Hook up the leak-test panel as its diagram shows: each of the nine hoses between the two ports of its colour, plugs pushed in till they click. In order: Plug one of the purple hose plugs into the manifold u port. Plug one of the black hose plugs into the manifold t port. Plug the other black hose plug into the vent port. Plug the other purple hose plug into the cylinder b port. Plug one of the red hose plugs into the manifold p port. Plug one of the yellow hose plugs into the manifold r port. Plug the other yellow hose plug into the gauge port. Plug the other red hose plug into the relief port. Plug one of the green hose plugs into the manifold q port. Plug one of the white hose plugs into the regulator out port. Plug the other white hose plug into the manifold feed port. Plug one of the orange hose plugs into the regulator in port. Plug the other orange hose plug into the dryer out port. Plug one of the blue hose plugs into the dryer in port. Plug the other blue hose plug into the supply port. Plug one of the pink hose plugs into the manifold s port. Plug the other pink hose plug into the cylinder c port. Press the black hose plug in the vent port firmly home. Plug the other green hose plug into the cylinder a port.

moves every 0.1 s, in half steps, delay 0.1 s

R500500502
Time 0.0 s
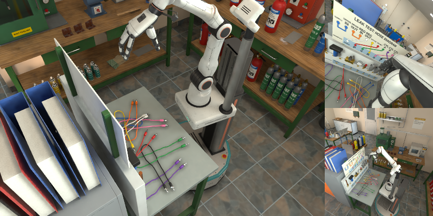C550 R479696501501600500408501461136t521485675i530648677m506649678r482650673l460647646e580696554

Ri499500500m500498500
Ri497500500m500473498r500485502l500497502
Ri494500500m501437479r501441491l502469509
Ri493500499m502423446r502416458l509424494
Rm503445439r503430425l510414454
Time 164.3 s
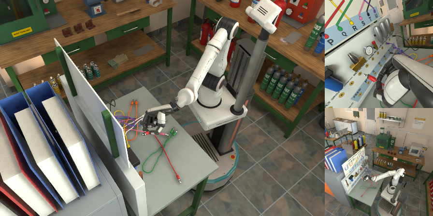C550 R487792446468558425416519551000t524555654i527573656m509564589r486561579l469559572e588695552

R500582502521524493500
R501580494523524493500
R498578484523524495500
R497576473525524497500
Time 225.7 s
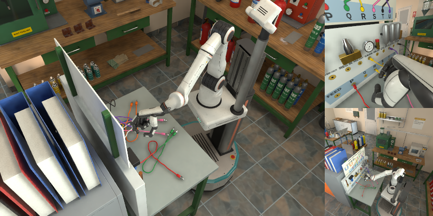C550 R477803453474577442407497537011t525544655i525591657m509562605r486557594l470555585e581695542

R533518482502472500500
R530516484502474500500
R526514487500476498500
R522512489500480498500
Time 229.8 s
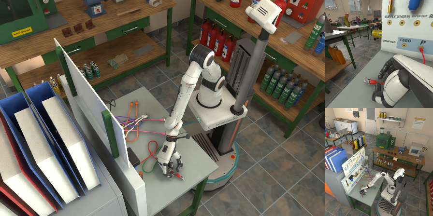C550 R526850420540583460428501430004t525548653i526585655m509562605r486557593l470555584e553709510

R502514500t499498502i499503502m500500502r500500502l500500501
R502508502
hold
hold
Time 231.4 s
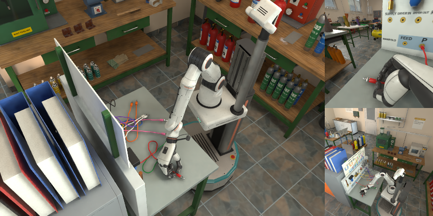C550 R526854420539583460428500430000t524553655i526576657m509562605r486557594l469556584e551711508

Rt500505498i501496497m500500499r500500499
Rt500509497i501493496m500500496r500500496l501500496
Rt500510496i501493495m500499495l501501496
Rm500500495r500500496
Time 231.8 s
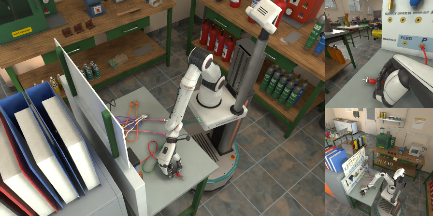C550 R526854420539583460428500430000t525553655i526574657m509562604r486557593l470556583e551711508

Rm500500495r500500496l501501497
Rm500500496r500500496l501501497
Rt501509496i502492495m500500496r500501496l500501497
Rm500500496r500501496l500501497
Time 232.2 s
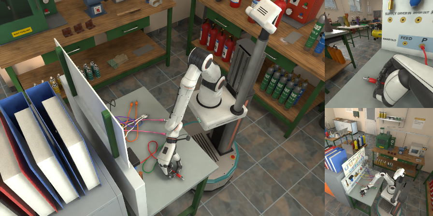C550 R526854420539583460428500430000t525554655i526574657m509562597r486557587l470557578e551711508

Rm500500496r500501496l500501497
Rt500509496i501491495m500500496r500501496l500501497
Rm500501496r499501497l500501497
R500492502t501510495r499501497
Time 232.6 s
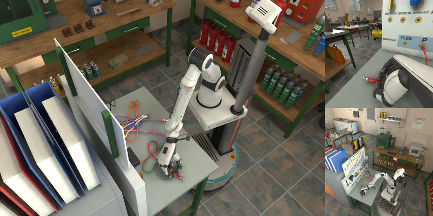C550 R526854420539583460428500430000t525554655i527574657m509562592r486559582l470559575e551711508

R502478502i502490494m500502498r499502498
R502468502t501511495
R502464502r500502499
R500470502500498500500t501513494i502488493
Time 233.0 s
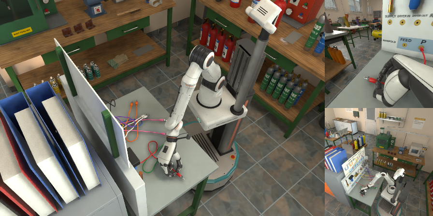C550 R526850420539583460428500430000t525554655i527574657m509564589r485560580l469560573e554709510

R500482502
hold
Rt501514493i503487492
hold
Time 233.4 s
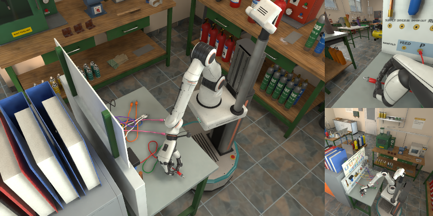C550 R526846420539583460429500430000t525554655i526574657m509564589r486561579l469559572e556707513

hold
R499474504i503486492
R499450504498502502500t501515492i503486491
R491430511491508505500t501516492i503485491
R481422520487514508500
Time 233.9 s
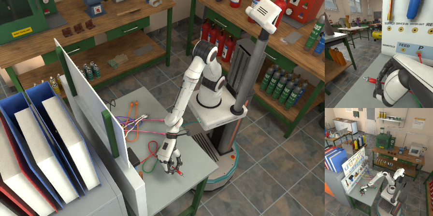C550 R525841420539583459428499430000t525554655i526574657m509564589r486561579l469559572e558704516

R465430522485520508500
R455446520483526506500
R448454515483530506500i502484490
R444458509485530506500
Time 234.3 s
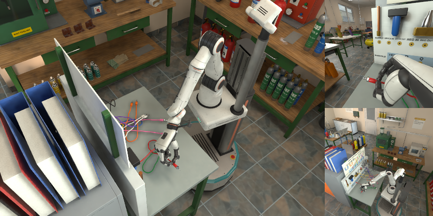C550 R518826423527579445419488443000t525555655i527574658m509564589r486561579l469559572e566699526

R443458507487528508500
R442458509489528509500
R440454510489530509500
R440454512489532509500
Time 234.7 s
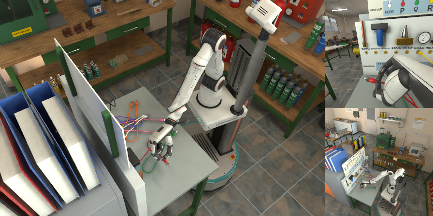C550 R504816424509574433410478463000t526555655i528574658m509564589r486561579l469559572e569698530

R443456517491532509500
R449458524491532509500
R452460530493532507500
R453462538495534505500
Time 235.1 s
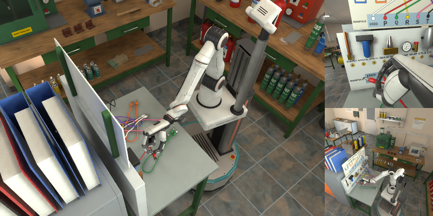C550 R491806427489569428405471486000t526555655i528574658m509564589r486561579l469559572e572697532

R454466544496534503500
R457474551496534501500
R461480555498534500500
R464486560500536498500
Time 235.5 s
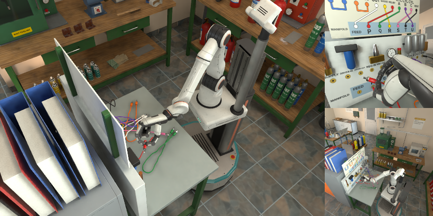C550 R479798437471565430405469511000t526555655i528574658m509564589r486561579l469559572e576696536

R466492562501536494500
R468498562503536492500
R470504563503534490500
R472510559502534488500
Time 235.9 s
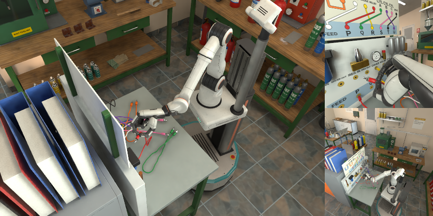C550 R471796450456567440410473535000t526555655i528574658m509564589r486561579l469559572e578695539

R472512557502534486500
R473512551502532484500
R469512548500532482500
R468512546500532482500
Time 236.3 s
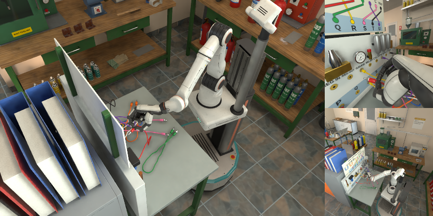C550 R465799463450572451419482556000t526555655i528574658m509564589r486561579l469559572e578695539

R464512542498530482500
R459512539496530481500
R447514535496528483500
R436516528498524488500
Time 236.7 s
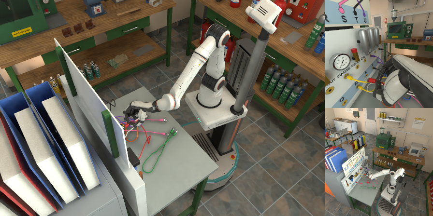C550 R457802473451578460432495574000t526555655i528574658m509564589r486561579l469559572e573696535

R436514508499516494500
R445508491498508498500
R454506480
R461504477
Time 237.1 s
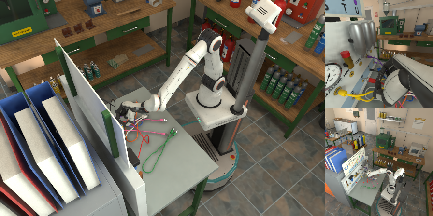C550 R443805475452580465442501581000t526555655i528574658m509564589r486561579l469559572e563699528

R467504476
R470502480
R483500490
R496498497500500502500
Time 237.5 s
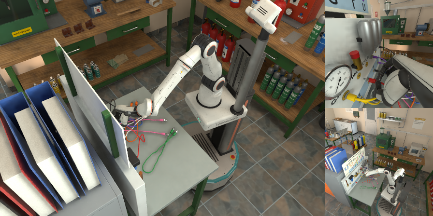C550 R435807469452580465442501582000t526555655i528574658m509564589r486561579l469559572e556703523

hold
hold
hold
R494496499500504500500
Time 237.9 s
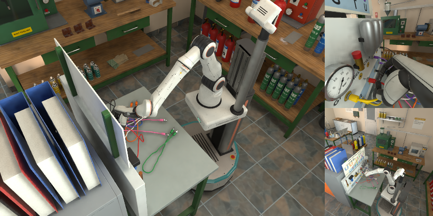C550 R434807469451580465442500582000t526555655i528574658m509564589r486561579l469559572e556703522

R486494496500508500500
R486494496500508500500
R490494497
R494496497500502500500
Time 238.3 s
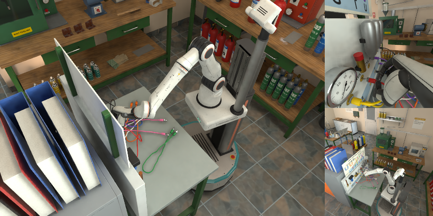C550 R432806468450580468446500584000t526555655i528574658m509564589r486561579l469559572e553705520

R494498497
R494498497
R496496499
hold
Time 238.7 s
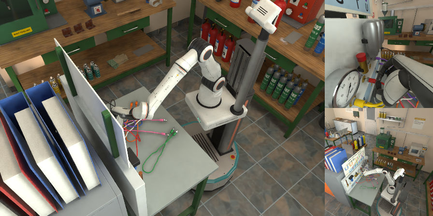C550 R430806467449580468447500585000t526555655i528574658m509564589r486561579l469559572e552706519

R500498502
hold
hold
Rt501516492
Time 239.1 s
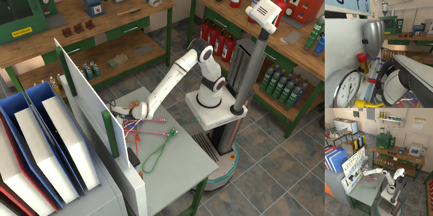C550 R430806467449580468447500585000t526555655i528574658m509564589r486561579l469559572e552706519

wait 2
R500498498497496504500t502521488i503480486
R501498496497492506500t502522487i503479485
R501496496497492506500t502520489i503480487
R501496496495492505500t503521488i505480486
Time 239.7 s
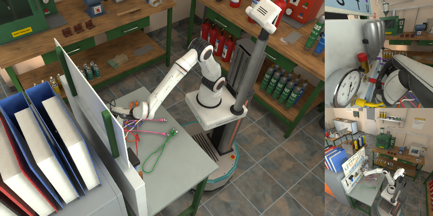C550 R430806466448579466445500583000t525555655i526574657m509564589r486561579l469559572e552705519

R501498496t503522487i505479485
hold
hold
R498498500i505479486
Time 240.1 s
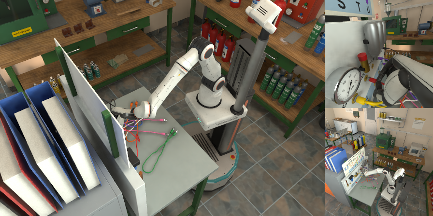C550 R430806465448577462442500581000t525555655i526574657m509564589r486561579l469559572e553705520

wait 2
R496498501
R494500503
R494500503
R494500501
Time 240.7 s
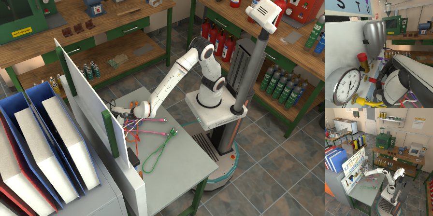C550 R430806465448577462442500581000t525555655i526574657m509564589r486561579l469559572e553705521

R494498501
R496498499
hold
hold
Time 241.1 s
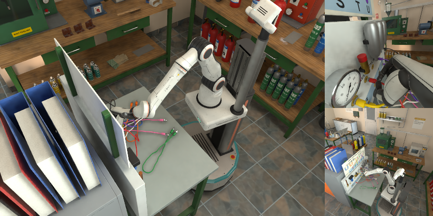C550 R429806466448577462442500581000t525555655i526574657m509564589r486561579l469559572e553705521

hold
R498498500500500502500
R496500499497500506500
R496500497
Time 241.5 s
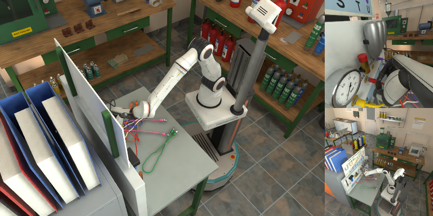C550 R428806465447576462442500581000t525555655i526574657m509564589r486561579l469559572e553705520

R494498497498500502500
R493496495
R491498493
R489496491
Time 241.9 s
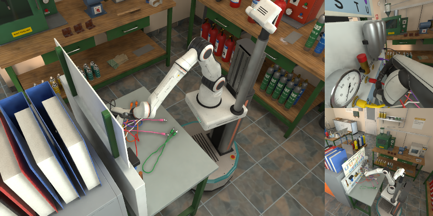C550 R428806465446575461442500581000t525555655i526574657m509564589r486561579l469559572e552705520

R487496488t503522488
R485498488
R484498486
R485498488
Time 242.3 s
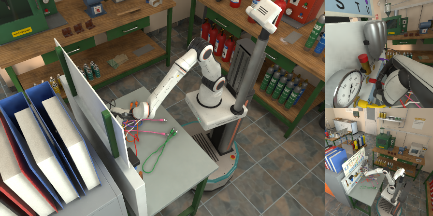C550 R427806464446574461442500581000t525555655i527574657m509564589r486561579l469559572e551706520

R483498488
hold
hold
R491498493
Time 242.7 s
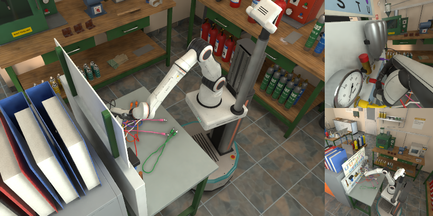C550 R427806464446574461442500581000t525555655i527574657m509564589r486561579l469559572e551706519

R496498497
R500498500
R504498503
R504498503
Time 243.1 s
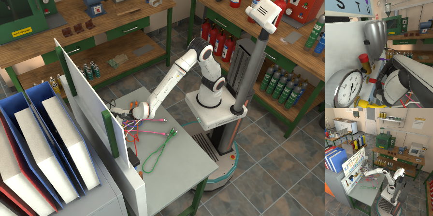C550 R427806464446574461442500581000t525555655i526574657m509564589r486561579l469559572e552705520

hold
Rt502518490i504482488m500500499l500500499
Rt502514493i503486492m500501498r499501498l500501498
Rt501511495i502489494
Rr500501499l501500500
Rm500500501r500500501l501499501
hold
Rt501511494m500499502
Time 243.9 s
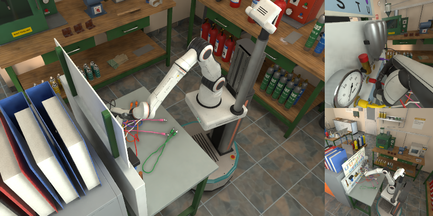C550 R427806464446574461442500581000t525555655i526574658m509565588r486562579l469560571e552705520

Rt500506496i501495495m500499503r500499502l501499502
Rt500496498i499507498m499498510r500498505l501497507
Rt500490499i498515499m500496512r500497511l501497511
Rt500489500i498515500m499499512r500498507l501498509
Rt500492501i499509501m500500507l501499505
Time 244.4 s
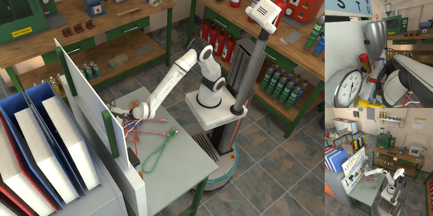C550 R427806464446575461442500581000t525551654i526581656m509562597r486559585l469556578e552705520

Rm500500503r500500503l501500502
Rt500499500m500500502l501500502
Rr500500503
Rt500501500r500500502
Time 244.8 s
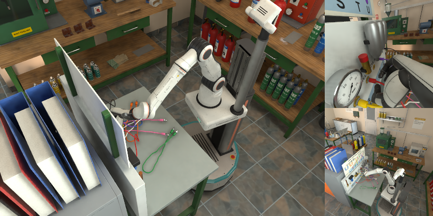C550 R427806464446575461442500581012t524543655i525590657m509561604r486558591l470556584e552705520

R503496504m500501501r500499502
R515480512
R529464522
R546454534
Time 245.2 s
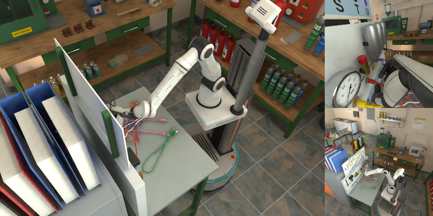C550 R429803466446574461442500581011t524544655i525590657m509562605r486557593l470556585e553704521

R557456542502498500500
R561464544506490501500
R559476542512482500500
R548488533516476500500
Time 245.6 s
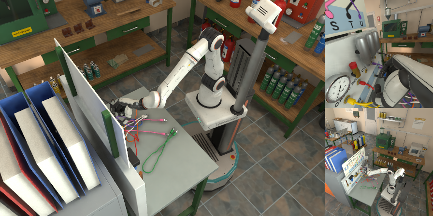C550 R441795474447575460438497578011t524544655i525590657m509562606r486557594l470556585e566698531

R536494521518472500500
R525500511520470501500
R523500509520470501500
R521502509520472501500
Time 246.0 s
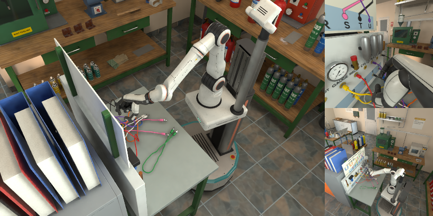C550 R449794478455580461422486561011t524544655i525590657m509562606r486557594l470556585e575696539

R519502507520472501500
R520504505518472500500
R518504502518472502500
R518508502520472503500
